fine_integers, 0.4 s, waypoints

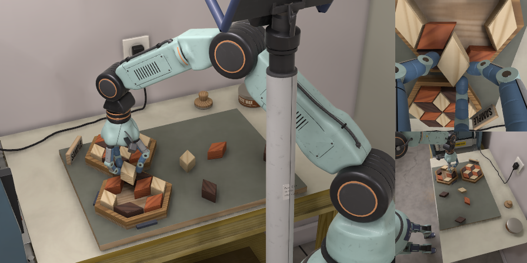R 424 422 101, 0 1 -100, 37 93 1, 32, tips 0 -40 147, 12 9 145, -13 9 145. Base. Camera -928 630 1111, 80 -24 -55, -30 -96 -1
42450,42229,10140,-5913,-30847,-188,3152,0,-4030,14706,1236,918,14503,-1277,894,14480,0,0,0

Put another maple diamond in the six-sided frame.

42139,42540,10037,-5911,-30811,-245,1696,0,-3290,14570,852,447,14256,-994,577,14314,6,0,-1
